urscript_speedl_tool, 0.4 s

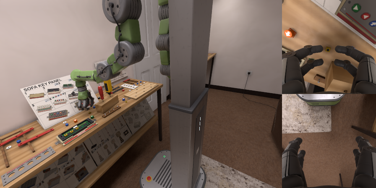R 379 640 1020, 1 100 0, -78 1 63, 126, tips 18 -74 147, 18 74 147, -18 74 147, -18 -74 147. L -443 466 814, -2 100 0, 14 0 99, 25, tips 18 20 131, 18 -21 130, -18 -21 131, -18 21 130. Base. Camera 1330, -4 43 90, 100 9 0

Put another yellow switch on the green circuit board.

speedl(in_tool([0.000, 0.000, 0.000, 0.00, 0.00, 0.00]), a=5) # right
rq_move(0) # right
set_thumb([0.000, 0.000, 0.000]) # right
set_index([0.000, 0.000, 0.000]) # right
set_middle([0.000, 0.000, 0.000]) # right
set_ring([0.000, 0.000, 0.000]) # right
speedl(in_tool([0.020, 0.004, 0.027, -0.06, 0.31, 0.50]), a=5) # left
rq_move(216) # left
set_thumb([0.000, 0.000, 0.000]) # left
set_index([0.000, 0.002, -0.002]) # left
set_middle([0.000, 0.002, -0.002]) # left
set_ring([0.000, -0.003, -0.002]) # left
set_base([0.000, 0.000, 0.000])
